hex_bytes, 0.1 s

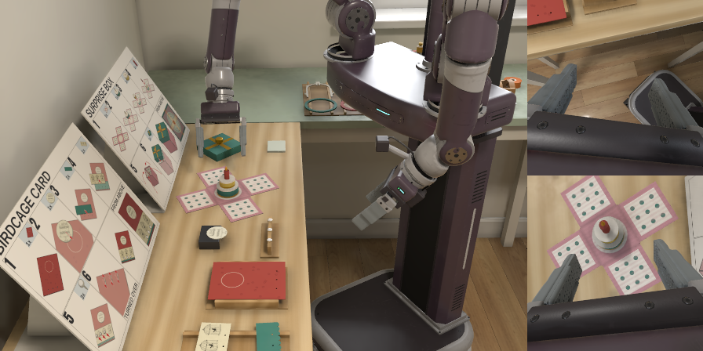R -124 706 1271, 1 83 -56, -100 -1 -4, 94. L 191 681 973, -60 77 20, 40 8 91, 94. Base. Camera 1592, -2 52 85, 100 3 0

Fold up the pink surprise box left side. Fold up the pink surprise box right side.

77B83F80C86C7AE76D0008DB8288E378D7DB887000800800800
